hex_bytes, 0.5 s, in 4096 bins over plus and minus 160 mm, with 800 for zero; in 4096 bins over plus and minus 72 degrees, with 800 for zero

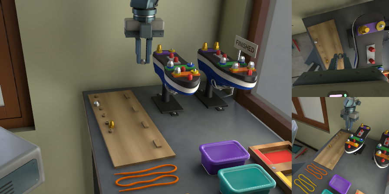R 1 292 851, 1 100 0, 99 -1 15, 17. Base. Camera 1229, 1 44 90, 100 -3 0

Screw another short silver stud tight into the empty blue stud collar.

5F1C555C58017FB71BFEF800800800
